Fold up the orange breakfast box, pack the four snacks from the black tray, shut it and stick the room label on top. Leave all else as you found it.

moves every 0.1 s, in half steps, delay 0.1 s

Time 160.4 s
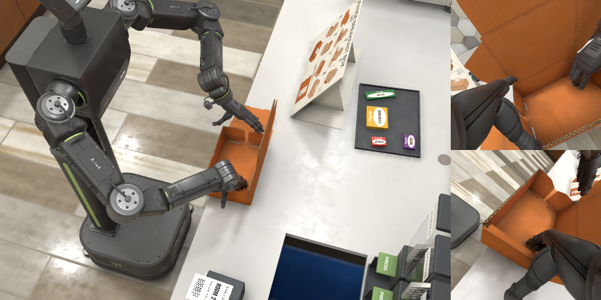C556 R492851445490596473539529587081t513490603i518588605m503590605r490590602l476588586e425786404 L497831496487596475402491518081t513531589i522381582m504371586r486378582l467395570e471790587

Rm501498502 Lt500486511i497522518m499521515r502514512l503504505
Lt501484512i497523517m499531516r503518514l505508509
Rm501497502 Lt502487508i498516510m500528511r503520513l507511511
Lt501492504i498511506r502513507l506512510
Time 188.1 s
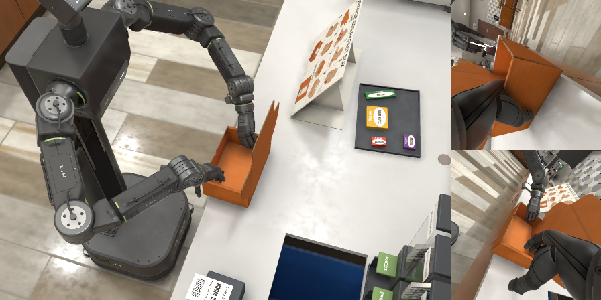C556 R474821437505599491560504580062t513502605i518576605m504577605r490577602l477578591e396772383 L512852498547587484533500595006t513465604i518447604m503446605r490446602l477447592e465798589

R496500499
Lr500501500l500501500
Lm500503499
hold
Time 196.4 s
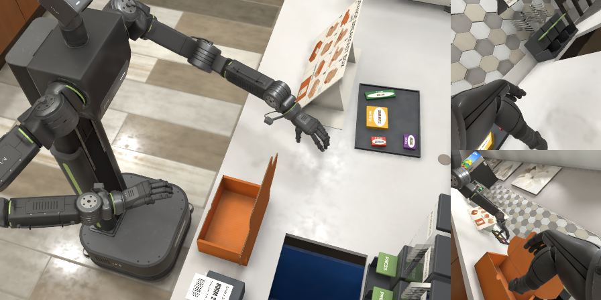C556 R444806422560576524571436529062t513502605i518576605m504577605r490577602l477578591e331769397 L559835484527594479426534557081t513510603i517414605m503411606r489410603l476413586e471801553

hold
hold
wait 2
L497498506 B500500499
L496498509500498500500 B501500498
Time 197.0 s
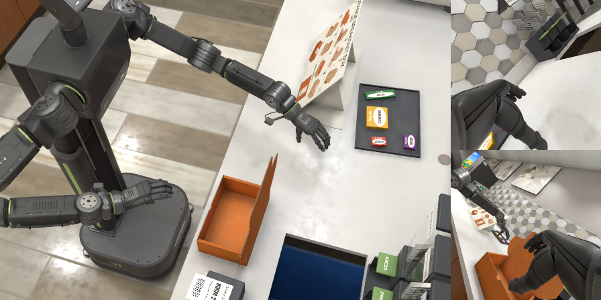C556 R444805422560576524571436529062t513502605i518576605m504577605r490577602l477578591e330769397 L560835484528594479425535557081t513510603i517413605m503411606r489410603l476413586e472801553

L497498514 B501501496
L499498518 B501501495
L498498522500496500500 B502501494
L495498526 B502501492
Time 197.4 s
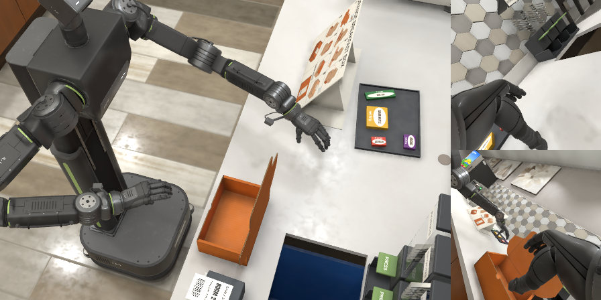C556 R443806421560576523571436528062t513502605i518576605m504577605r490577602l477578591e330769397 L560835484528594479426535557081t513510603i517413605m503411606r489410603l476413586e472802553

L496500530500496500500 B502501491
L496498534500494500500 B503501490
L495498538500494500500 B503502489
L494500542500494500500 B503502487
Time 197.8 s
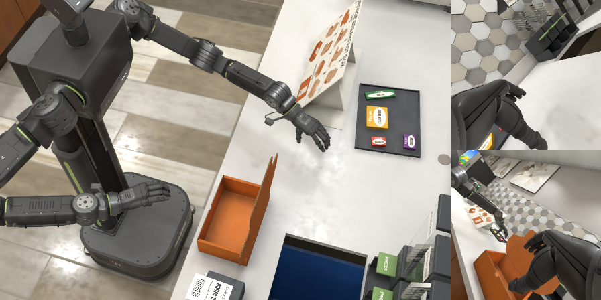C556 R442805420561576522572435527062t513502605i518576605m504577605r490577602l477578591e328769398 L560835484528594479426535557081t513510603i517413605m503411606r489410603l476413586e473803554

L495500546500494500500e493506537 B504502486
L493500550500492500500e493506539 B504502485
L495498550500492500500 B504502484
L494498556498490500500 B504502483
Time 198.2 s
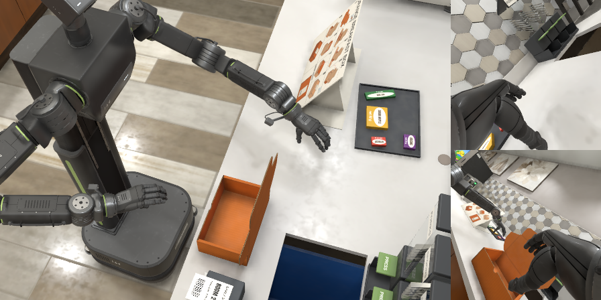C556 R440805418561576519573436524062t513502605i518576605m504577605r490577602l477578591e325769401 L560835483528594479426534557081t513510603i517412605m503411606r489410603l476413586e475805557

L493498560500490500500 B505503482
L492500562500490502500 B505503481
L492500566500490502500 B505503480
L492500566500490500500 B506503479
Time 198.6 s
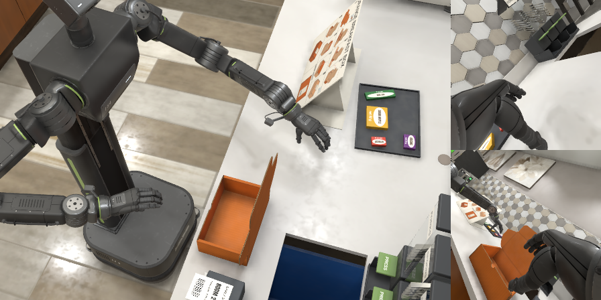C556 R437805415562576516574435520062t513502605i518576605m504577605r490577602l477578591e322769404 L560835483528594479426535557081t513510603i517412605m503411606r489410603l476413586e478806559

L491498568500490500500 B506503478
L493500572500488500500 B506503478
L492500574500488500500 B506503477
L490498575500488500500 B506503477
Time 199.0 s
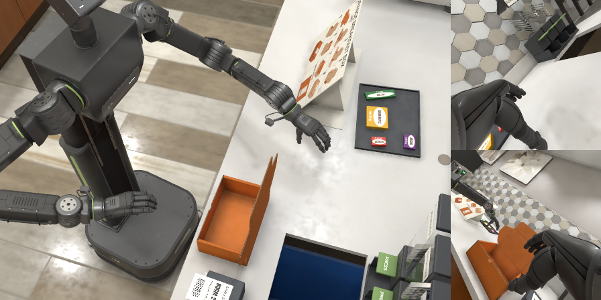C556 R433805411563576512575436514062t513502605i518576605m504577605r490577602l477578591e316769410 L560835483527594479426535557081t513510603i517412605m503411606r489410603l476413586e482809562

L491500578500488500500 B506503476
L491500578500488500500 B506504476
L491500580500486500500 B507504475
L491500580500486500500 B507503475
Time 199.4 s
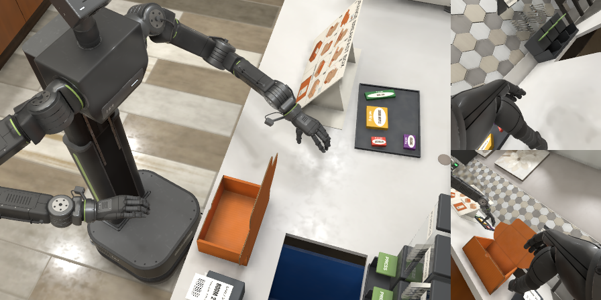C556 R429805408564576507576435509062t513502605i518576605m504577605r490577602l477578591e312769415 L560835483527594479426535557081t513510603i517412605m503411606r489410603l476413586e485809565

L491498580500486500500 B507503475
L489498579500488500500 B506504475
L489498581500488500500 B506504475
L490500584500488500500 B507503475
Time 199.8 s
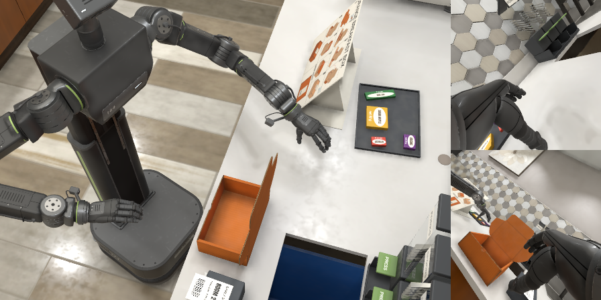C556 R424806405564576502576436503062t513502605i518576605m504577605r490577602l477578591e308769421 L560835483527594479426535557081t513510603i517412605m503411606r489410603l476413586e488809568

L491500582500486500500 B507503475
L491500578502486500500 B506503475
L491500578502486500500e480480561 B506504475
L489498579500488500500 B507504476
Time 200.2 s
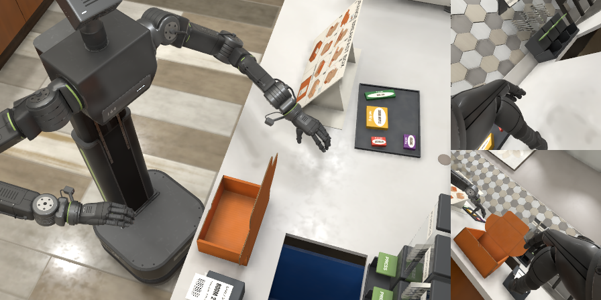C556 R419805402564576497576436497062t513502605i518576605m504577605r490577602l477578591e305769426 L560835483528594479426535557081t513510603i517412605m503411606r489410603l476413586e492807571

L491498578500488500500 B507503476
L492500576500488500500 B506503476
L491498571502488500500 B506503477
L491498571500488500500 B506503478
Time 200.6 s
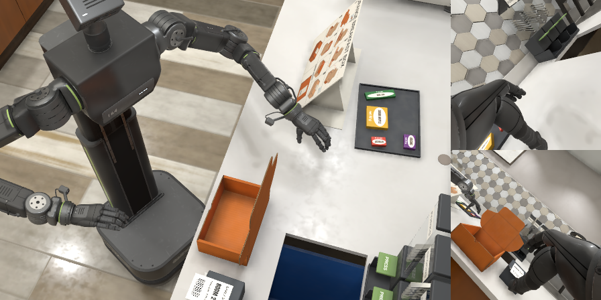C556 R414805400564576493576436492062t513502605i518576605m504577605r490577602l477578591e302769432 L560835483528594478426535557081t513510603i517412605m503411606r489410603l476413586e495803573

L491498570500488500500 B505503479
L491500568500488500500 B505503479
L491500568502488500500 B505503480
L492500564502490500500 B505503481
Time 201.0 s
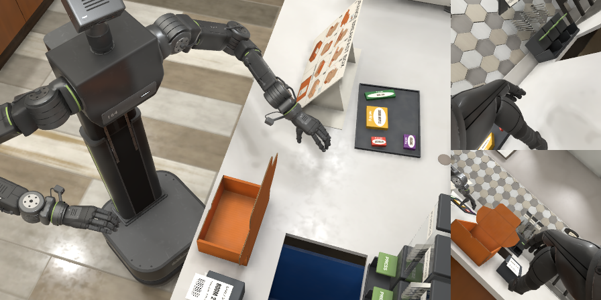C556 R409805398563576489575436487062t513502605i518576605m504577605r490577602l477578591e300769437 L560835484528594478426535557081t513510603i517412605m503411606r489410603l476413586e497801574

L495500560502490500500 B505503482
L494500556500490500500 B505502482
L494500552500492500500e473486534 B504502483
L493500550500492500500 B504502485
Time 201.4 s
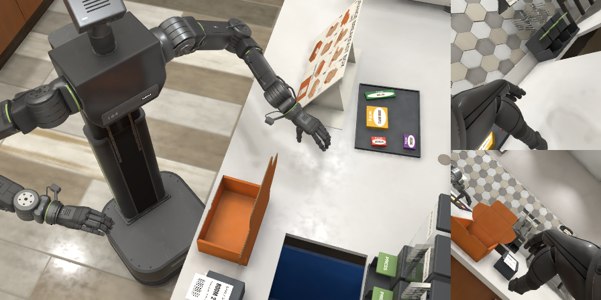C556 R406805397563576485575436483062t513502605i518576605m504577605r490577602l477578591e298769442 L560835484527594479425535557081t513510603i517412605m503411606r489410603l476413586e498799575

L493498548500492500500 B504502486
L496500544500492500500 B504502487
L497500538 B503502489
L498500534502494500500 B502501490
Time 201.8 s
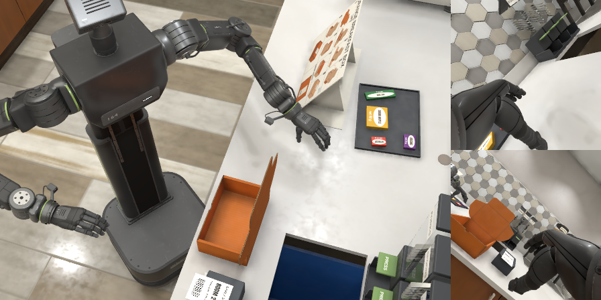C556 R403805396562576482574436480062t513502605i518576605m504577605r490577602l477578591e297769445 L560835484528594478425535557081t513510603i517412605m503411606r489410603l476413586e498797575

L496500532 B502501491
L495498528500494500500 B502501492
L496498524 B502501493
L499498518500496500500 B502501495
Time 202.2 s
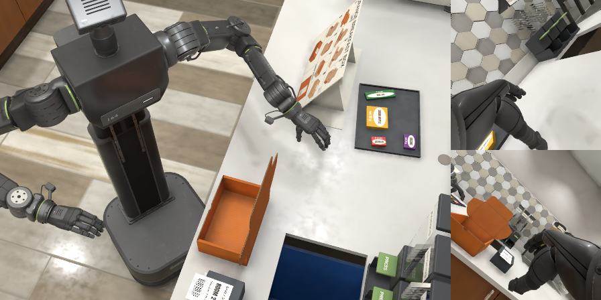C556 R400805396562576481573436478062t513502605i518576605m504577605r490577602l477578591e296769447 L560835485527594479425535557081t513510603i517412605m503411606r489410603l476413586e497797575

L499500514 B501501496
L500500510
L499500508
hold
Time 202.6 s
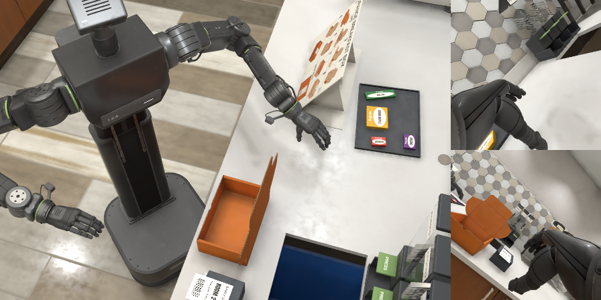C556 R400805396561576480573436477062t513502605i518576605m504577605r490577602l477578591e296769448 L560835485527594479425534556081t513510603i517412605m503411606r489410603l476413586e496797575

hold
hold
hold
hold
hold
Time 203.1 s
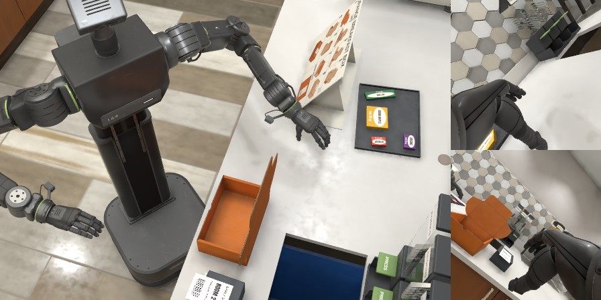C556 R400805396561576480573436477062t513502605i518576605m504577605r490577602l477578591e296769448 L560835486527594479425534556081t513510603i517412605m503411606r489410603l476413586e496797575

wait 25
L532502502509488504500
L566504504517478507500
L595506506525470509500
L605506506529466509500
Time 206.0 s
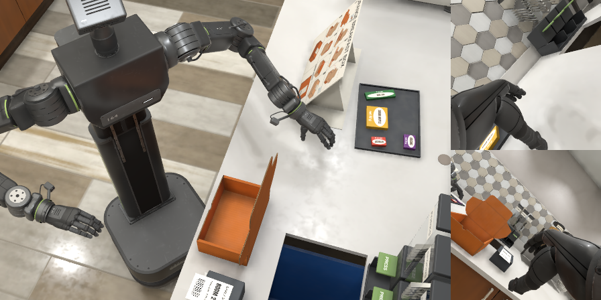C556 R400805396561576480573435477062t513502605i518576605m504577605r490577602l477578591e296769448 L566836486526596486420529553081t513510603i517412605m503411606r489410603l476413586e500797573

L606506508529464509500
L606504510529464509500
L607506514529466509500
L609510515527468507500
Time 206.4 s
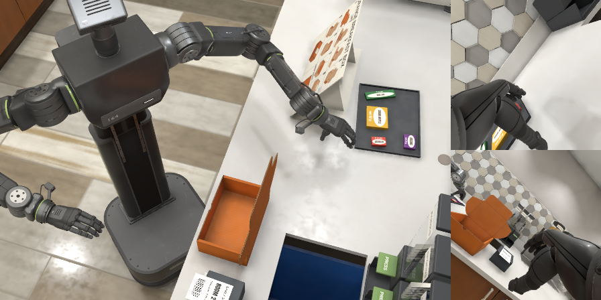C556 R400805396561577480573436477062t513502605i518576605m504577605r490577602l477578591e296769448 L586838488520598509409515538081t513510603i517412605m503411606r489410603l476413586e516793558

L607514516523472506500
L601520517519476506500
L596522520517480505500
L592526519516482503500
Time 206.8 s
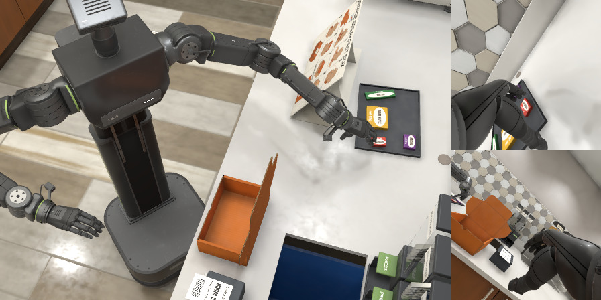C556 R400805396561577480573436477062t513502605i518576605m504577605r490577602l477578591e296769448 L603841492513596524403507525081t513510603i517412605m503411606r489410603l476413586e522795541

L592526519516482503500
L584526518514484503500
L559518511510490502500
hold
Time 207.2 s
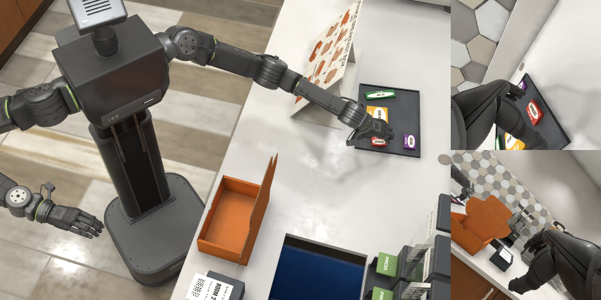C556 R400805396561577480573436477062t513502605i518576605m504577605r490577602l477578591e296769448 L616845495508595531401503516081t513510603i517412605m503411606r489410603l476413586e526794527

L508502501
hold
hold
hold
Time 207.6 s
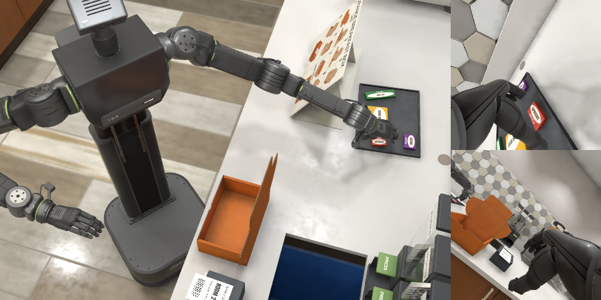C556 R400805396561576480573436477062t513502605i518576605m504577605r490577602l477578591e296769448 L618846495508594533401503515081t513510603i517412605m503411606r489410603l476413586e527792520

hold
hold
L496498499
L496498499
hold
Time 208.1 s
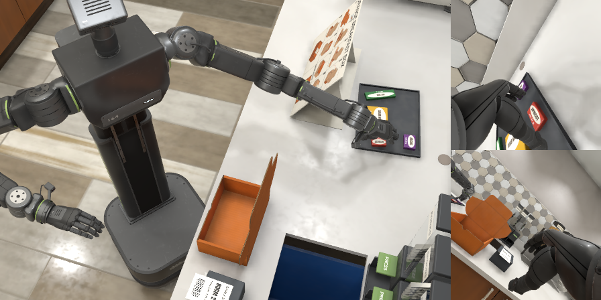C556 R400805396561577480573436477062t513502605i518576605m504577605r490577602l477578591e296769448 L618846495508594533401503515081t513510603i517412605m503411606r489410603l476413586e527792520

hold
hold
L498514502
L496530501
L495538503
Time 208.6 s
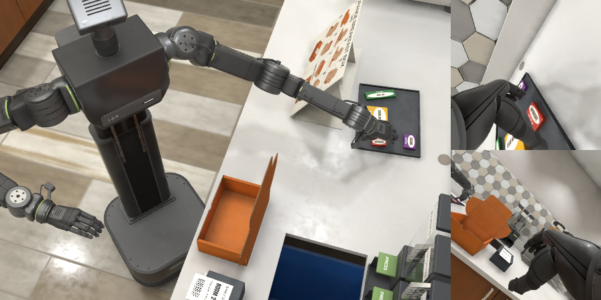C556 R400805396561576480573436477062t513502605i518576605m504577605r490577602l477578591e296769448 L618848495508594533401503515081t513510603i517412605m503411606r489410603l476413586e526793519

L497536504
L497530504
L498524502
L498514502
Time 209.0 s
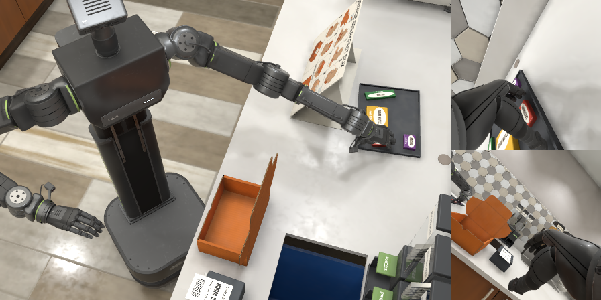C556 R400805396561577480573436477062t513502605i518576605m504577605r490577602l477578591e296769448 L618854495508594533401503515081t513510603i517412605m503411606r489410603l476413586e526793516

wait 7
Lt500501500
hold
hold
L499500504
hold
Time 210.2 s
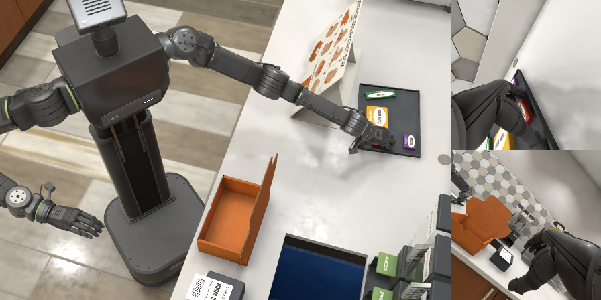C556 R400805396561576480573436477062t513502605i518576605m504577605r490577602l477578591e296769448 L618855495508594533401503515081t512511603i517412605m503411606r489410603l476413586e526793515

hold
L498502502
Lt500499500
Li501498499
hold
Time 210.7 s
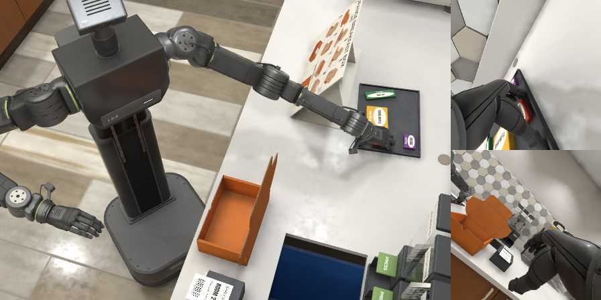C556 R400805396561576480573436477062t513502605i518576605m504577605r490577602l477578591e296769448 L618855495508594533401503515081t512511603i517412605m503411606r489410603l476413586e526793515

Li501497499
Lt501500500
hold
hold
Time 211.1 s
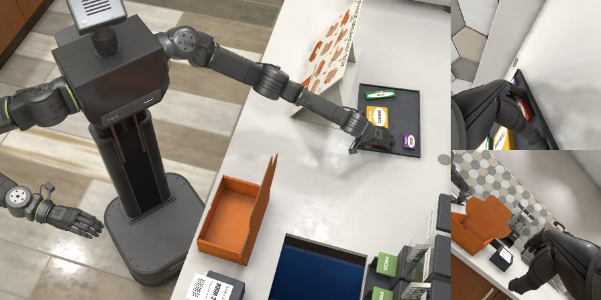C556 R400805396561576480573436477062t513502605i518576605m504577605r490577602l477578591e296769448 L618855495508594533401503515081t512510603i518410604m503411606r489410603l476413586e526793515

L498502498
L497502493
L496502489500502500500
L493502484
L492502480t503500500i501501500
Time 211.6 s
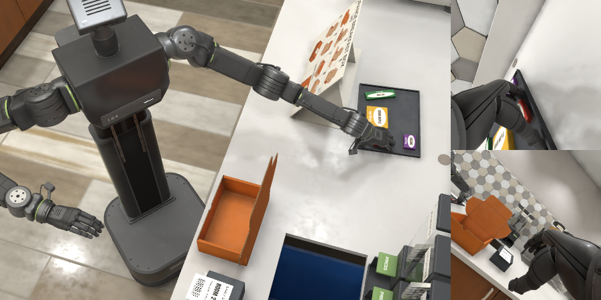C556 R400805396561576480573436477062t513502605i518576605m504577605r490577602l477578591e296769448 L618855494508594533401502516081t510510603i517409604m503411606r489410603l476413586e526793514

L489502473500504498500t504500500
L484502464500506500500i502502501
L480502456500508500500t505500500
L475502448498508500500t506501500i503502501
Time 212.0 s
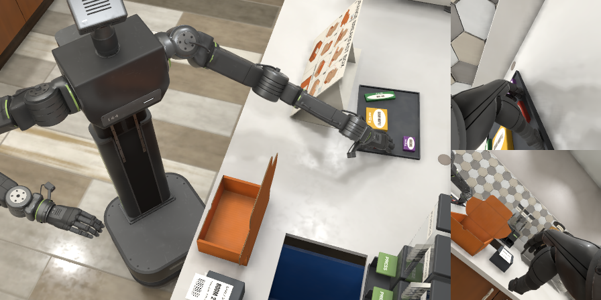C556 R400805396561576480573436477062t513502605i518576605m504577605r490577602l477578591e296769448 L616855490509594534402503518081t510511602i516409603m503411606r489410603l476413586e525794513

L473502448498510500500t505503499
L471504450498510500500t505504499
L468504453500512500500t505504499i504502501
L466504455500512500500t505503499
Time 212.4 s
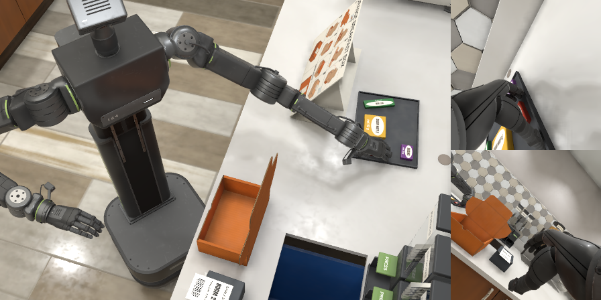C556 R400805396561576480573436477062t513502605i518576605m504577605r490577602l477578591e296769448 L612855482510594533403503522081t512513602i516410604m503411606r489410603l476413586e524797514

L465502457500512500500t505502499
L463504460500514500500i504501501
L464504465500514502500i505501501
L472504474t504501499
